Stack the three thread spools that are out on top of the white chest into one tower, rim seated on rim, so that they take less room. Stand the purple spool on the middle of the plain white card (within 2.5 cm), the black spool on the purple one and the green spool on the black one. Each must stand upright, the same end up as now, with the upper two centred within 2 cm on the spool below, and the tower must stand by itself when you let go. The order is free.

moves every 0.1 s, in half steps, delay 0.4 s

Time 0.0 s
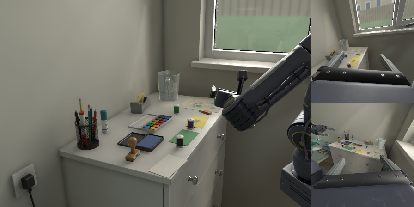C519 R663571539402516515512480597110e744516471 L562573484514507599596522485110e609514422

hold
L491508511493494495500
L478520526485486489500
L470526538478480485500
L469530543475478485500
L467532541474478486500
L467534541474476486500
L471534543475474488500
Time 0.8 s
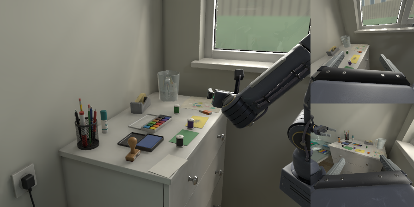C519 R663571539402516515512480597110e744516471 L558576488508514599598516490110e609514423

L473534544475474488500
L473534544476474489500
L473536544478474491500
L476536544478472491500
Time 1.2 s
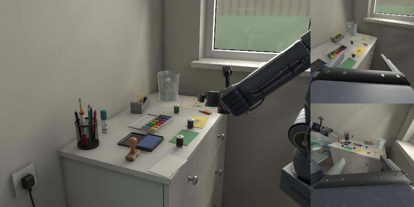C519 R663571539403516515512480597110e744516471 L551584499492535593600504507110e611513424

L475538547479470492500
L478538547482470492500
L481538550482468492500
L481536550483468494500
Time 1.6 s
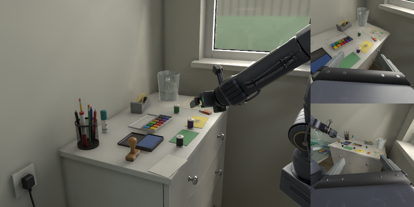C519 R663571539402516515512480597110e744516471 L545591507480549584597499524110e609513426

L482538549486468494500
L485540549488466492500
L488538549489466494500
L490534548490468495500
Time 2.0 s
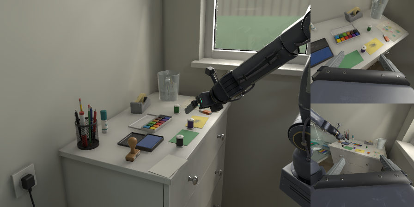C519 R663571539403516515512480597110e744516471 L540601520463564568587498549110e598512433

L494532544490472495500e462510573
L496520528494480497500
L500506511
hold
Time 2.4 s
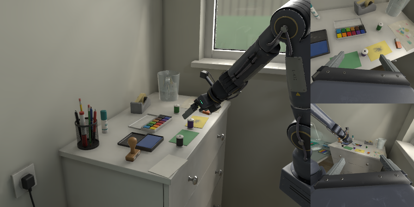C519 R663571539403516516512480597110e744516471 L537609531452571551572499569110e585514447

hold
hold
hold
hold
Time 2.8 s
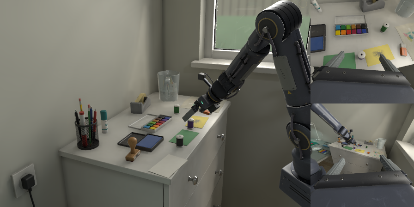C519 R663571539403516515512480597110e744516471 L537612535448573545565500576110e583515455

L502498496
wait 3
L493518507
L485536514
L482538513
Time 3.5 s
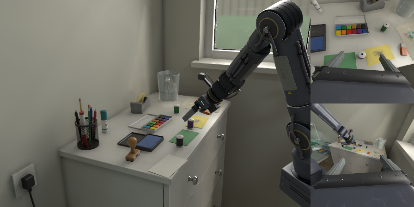C519 R663571539402516515512480597110e744516471 L537612534449573545566500575110e583515454

L487530509
L494516505
hold
L501498499
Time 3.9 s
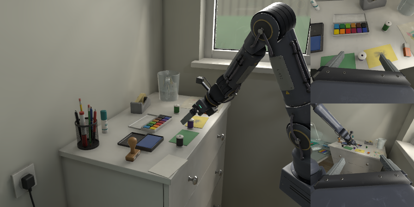C519 R663571539403516515512480597110e744516471 L534618537449573545566500575110e579517460

hold
L501498499500500500460
L501498499500500500460
L501498499500500500460
hold
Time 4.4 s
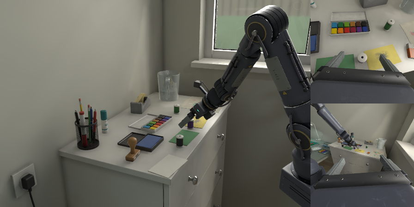C519 R663571539402516515512480597110e744516471 L533620537448573545566500575110e578518463

L500500497500500500460
L500500497500500500460
L501498499500500500460
L501498499500500500460
L501498499500500500460
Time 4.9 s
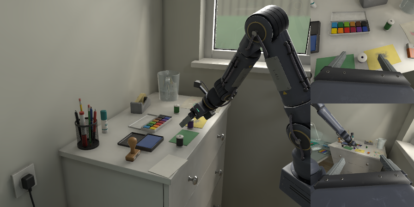C519 R663571539402516515512480597110e744516471 L533620537449573545566500575085e578518463

L501498499500500500465
hold
hold
L500494497
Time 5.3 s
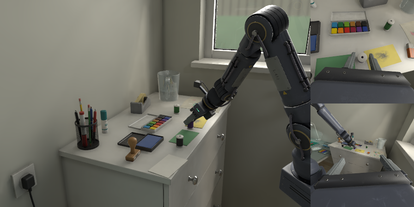C519 R663571539402516515512480597110e744516471 L533620537449573545566500575028e578518463

L499470496500498500500
L495444488500496500500
L487428466501488501500
L478426441501478501500
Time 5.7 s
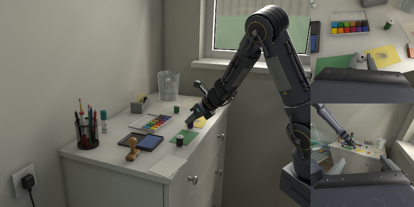C519 R663571539402516515512480597110e744516471 L533620537449573545566500575027e578518462

L472442417500470500500
L467464402499468499500
L463480398500466500500
L462488394499462501500
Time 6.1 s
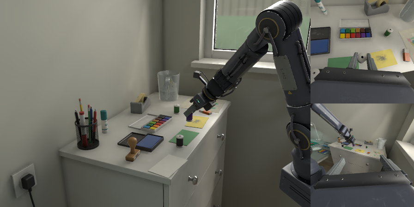C519 R663571539402516515512480597110e744516471 L530606530444573540558500581027e585514450

L463492395499462501500
L466498395500462500500
L465502394500462500500
L465506397500464500500
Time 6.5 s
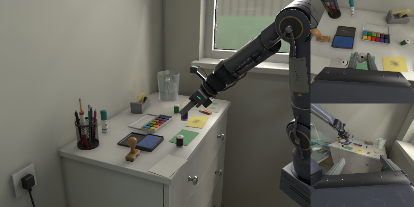C519 R663571539402516515512480597110e744516471 L522601508436573524535500594027e591513438

L467514397500466500500
L469522398499468501500
L471532410499472501500
L476542424499478499500
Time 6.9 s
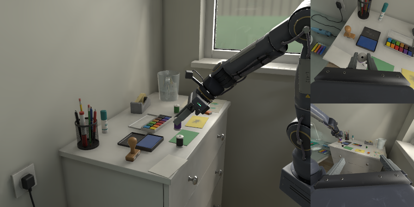C519 R663571539402516515512480597110e744516471 L515601485432573506507499600027e596513433

L486546453499486499500
L494544476500492500500
L500526492
hold
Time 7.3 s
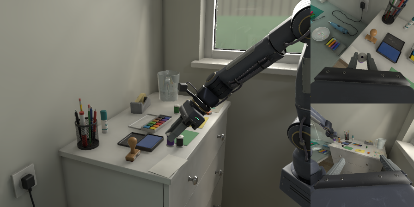C519 R663571539402516515512480597110e744516471 L509607467432573492488500599027e596513435

hold
hold
L500498500
hold
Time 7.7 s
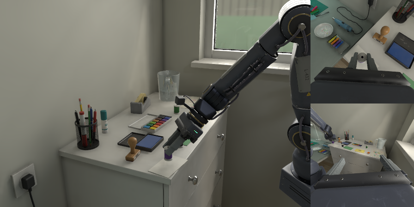C519 R663571539403516515512480597110e744516471 L507614462433573488483500599027e590513441

L500498500
L499498501
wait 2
L501498499
hold
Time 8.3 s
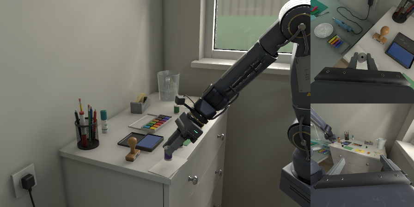C519 R663571539402516515512480597110e744516471 L507614462433573489483500599027e591513441

L501504499
L503514500
L503520500
L503520500
L503516500
L501512499
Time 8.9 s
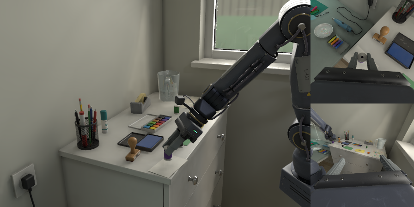C519 R663571539402516515512480597110e744516471 L507615462433573489483500599027e590513441

L501508499
hold
hold
hold
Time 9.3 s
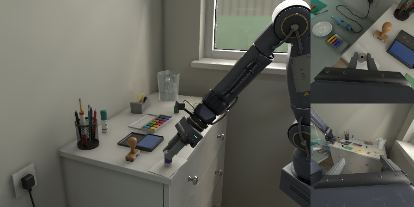C519 R663571539402516515512480597110e744516471 L507619462433573489483500599027e587514445

hold
L501500499
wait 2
L503498497500500500540
L501498499500500500540
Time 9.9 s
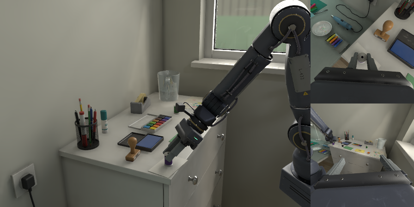C519 R663571539402516515512480597110e744516471 L507620462433573489483500599027e586514445

L500498500500500500540
L501498501500500500540
L503498500500500500540
L503494500500500500540
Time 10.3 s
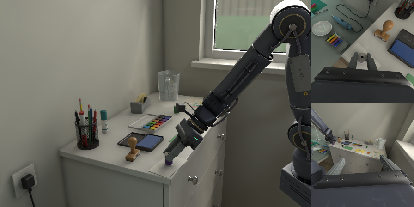C519 R663571539402516515512480597110e744516471 L508620462433573489483500599027e586514445

L514476503500500500540
L529454511500500500540
L543440531500508500540
L546438553500518500527
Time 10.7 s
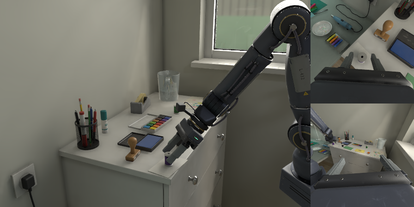C519 R663571539402516515512480597110e744516471 L508620462433573489483500599062e587514445

L539458575500528500500
L530484589500534500500
L526508593500536500500
L523526584500532500500
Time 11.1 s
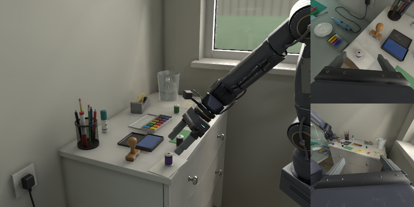C519 R663571539402516515512480597110e744516471 L516608469432573493490500599110e597513433

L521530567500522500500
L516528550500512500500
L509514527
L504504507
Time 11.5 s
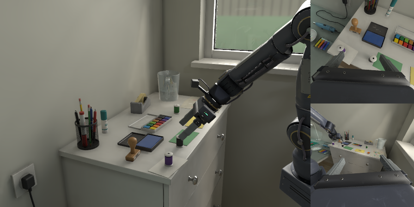C519 R663571539402516515512480597110e744516471 L522608488433573510515500599110e594513435

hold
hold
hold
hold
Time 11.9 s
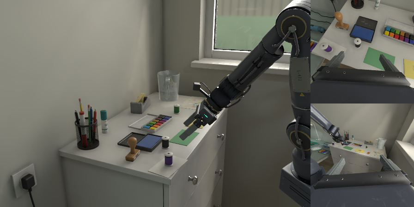C519 R663571539403516515512480597110e744516471 L524612495433573513520500598110e590513440

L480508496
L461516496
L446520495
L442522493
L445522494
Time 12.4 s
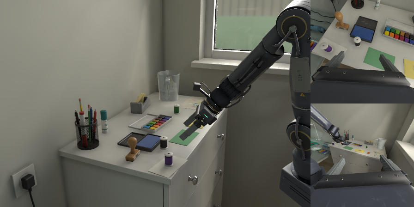C519 R663571539402516515512480597110e744516471 L524612495433573513520500598110e590513440

L454518494
L463514496
L473510497
L486504497
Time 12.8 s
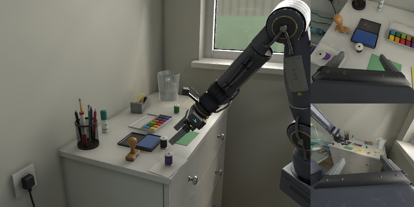C519 R663571539403516515512480597110e744516471 L511617494433573513520500598110e583515450

hold
hold
hold
hold
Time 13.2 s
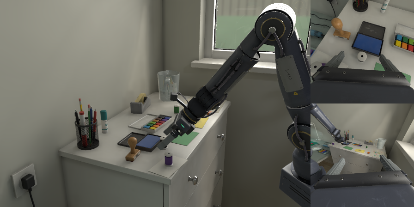C519 R663571539403516515512480597110e744516471 L504621493433573513520500598110e580517454

L500498500501500499460
L500498500501500499460
L501498499500500500460
L501500499500500500460
L501500499500500500460
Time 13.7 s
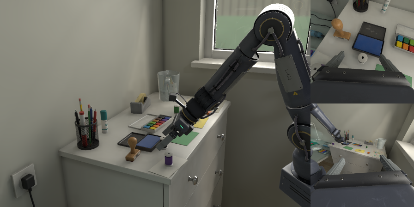C519 R663571539402516515512480597110e744516471 L504620493433573513520500598110e580517453

L501498499500500500460
L501498499500500500460
L501498499500500500460
L501498499500500500467
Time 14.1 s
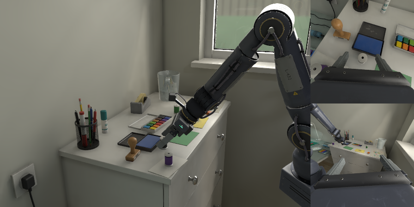C519 R663571539402516515512480597110e744516471 L503620493433573514520500598076e580517453

hold
L501494499
L500472497
L502446490500496503500
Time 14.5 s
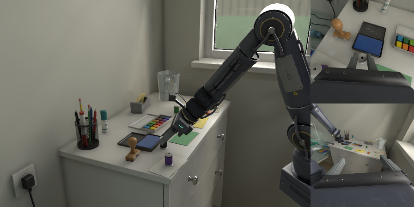C519 R663571539402516515512480597110e744516471 L503620493434573514520500598027e580516453

L504430469500488503500
L506428445500480500500
L509438421500476500500
L511454408500474500500
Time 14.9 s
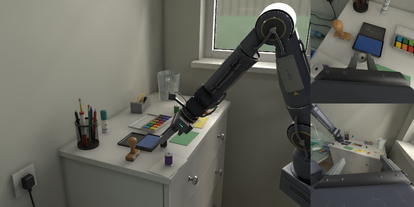C519 R663571539403516515512480597110e744516471 L503616493433573513520500598027e583515449

L511474408500476500500
L510490417500480500500
L507510439499486499500
L506524465499492499500
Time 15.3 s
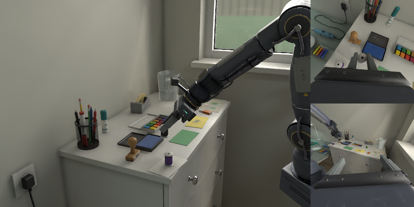C519 R663571539402516515512480597110e744516471 L505602479432573503504500600027e595513436

L502518485
hold
hold
hold
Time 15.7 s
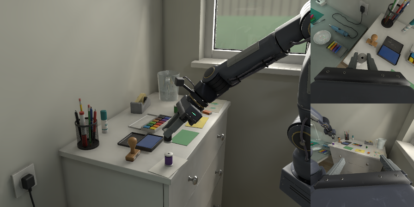C519 R663571539402516515512480597110e744516471 L507602463432573494491500600027e599513433

L501508501
L500518500
L500520500
L501518501
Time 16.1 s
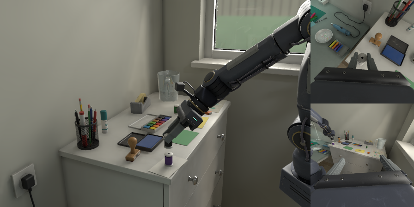C519 R663571539402516515512480597110e744516471 L507604462432573493490500600027e598512433

L503514500
L501510499
hold
hold
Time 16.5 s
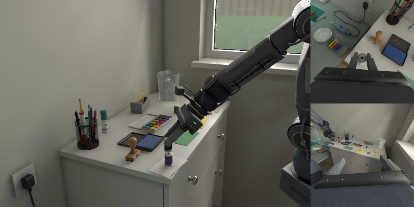C519 R663571539402516515512480597110e744516471 L507607462432573494491500600027e596512435

L501500499
hold
hold
L500498500500500500540
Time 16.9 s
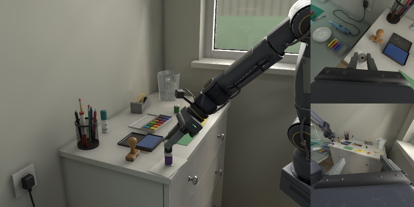C519 R663571539402516515512480597110e744516471 L507609462432573494491500600027e595512437

L500498500500500500540
L500498500500500500540
L501498499500500500540
L503498500500500500540
L504494502500500500540
L514476503500500500540
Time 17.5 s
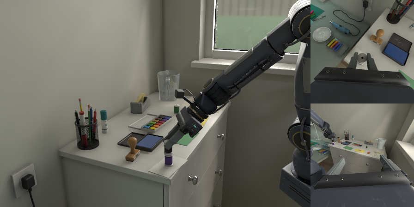C519 R663571539402516515512480597110e744516471 L507609462432573494491500600027e595512437

L529456508500502500540
L543442526501504501533
L543442547501508501500
L532466576500516500500
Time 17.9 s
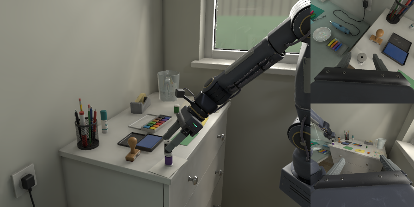C519 R663571539403516515512480597110e744516471 L508607463432573493490500600077e597512435

L517496596499520501500
L508512606499524501500
L507514608501526501500
L508516609503528500500
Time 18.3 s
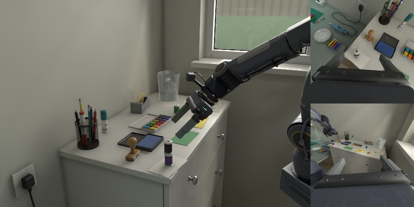C519 R663571539402516515512480597110e744516471 L516597470432573497495499600110e604513426

L508516606501530501500
L510516608501532501500
L510516608501532501500
L508514606501532501500
